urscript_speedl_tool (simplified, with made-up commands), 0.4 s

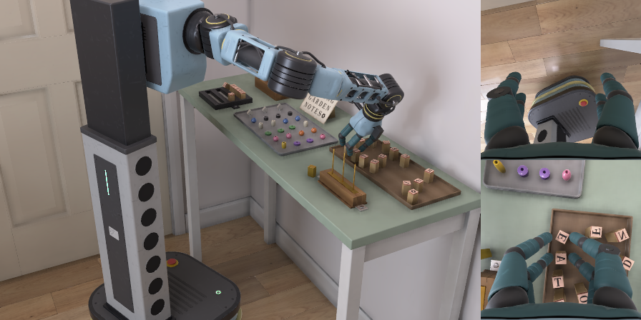R 303 759 1507, -25 88 40, 84 0 54, 24, tips 19 -20 131, 19 20 131, -19 20 131, -19 -20 131. L -451 1161 1969, 0 100 0, 96 0 30, 112, tips 19 66 131, 19 -66 131, -19 -66 131, -19 66 131. Base. Camera 1626, -1 47 88, 100 1 0

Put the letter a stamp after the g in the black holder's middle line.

right: speedl(in_tool([0.000, 0.000, 0.000, 0.00, 0.00, 0.00]), a=5)
right: rq_move(221)
right: set_thumb([0.000, 0.010, 0.000])
right: set_index([0.000, -0.011, 0.000])
right: set_middle([0.000, -0.008, 0.001])
right: set_ring([0.000, 0.013, 0.000])
left: speedl(in_tool([0.000, 0.000, 0.000, 0.00, 0.00, 0.00]), a=5)
left: rq_move(0)
left: set_thumb([0.000, 0.000, 0.000])
left: set_index([0.000, 0.000, 0.000])
left: set_middle([0.000, 0.000, 0.000])
left: set_ring([0.000, 0.000, 0.000])
set_base([0.000, 0.000, 0.000])
